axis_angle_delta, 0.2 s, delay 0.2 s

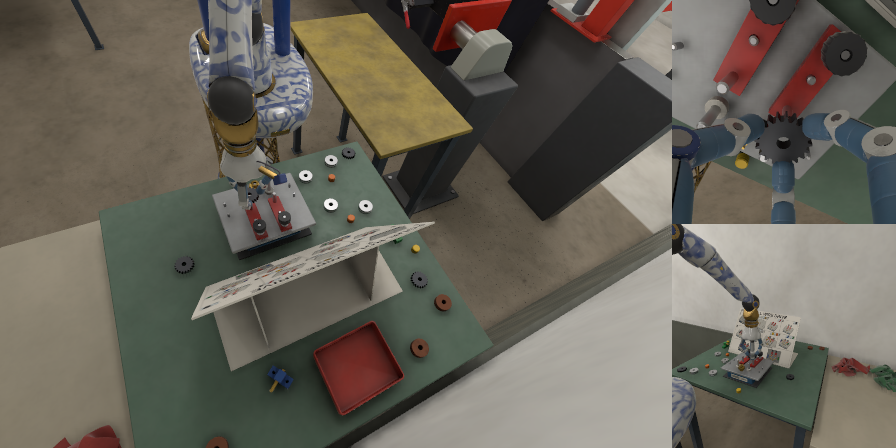R 467 -122 119, 1 0 -100, 9 -100 1, 33, tips 0 -25 145, 21 12 146, -22 12 145. Base. Camera 914 -191 725, -42 31 -85, 42 90 12

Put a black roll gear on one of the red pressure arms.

position: 0.3 -0.2 -1.4; rotation: 0.00 0.02 -1.00 0.9; gripper: 1.9; thumb: 0.0 1.0 -0.4; index: -1.2 -0.8 -0.6; middle: 1.1 -0.7 -0.5
base: 0.0 0.0 0.0
